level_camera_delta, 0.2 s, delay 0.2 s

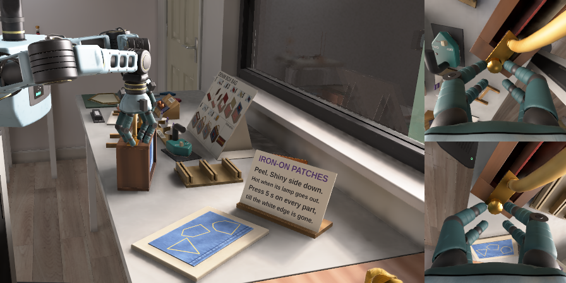R -202 435 1313, 0 100 0, 78 0 63, 27, tips 18 -21 131, 19 22 131, -19 21 131, -19 -21 131. L -228 435 1557, 0 100 0, -78 0 -62, 26, tips 19 21 131, 19 -21 131, -19 -21 131, -19 21 131. Base. Camera 603, 1 32 95, 100 -3 0

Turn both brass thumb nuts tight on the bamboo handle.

R502500502500487500500t500500500i500499500m500500500r500500500 L499500499500487500501t500500500i500500499m500500500r500500500
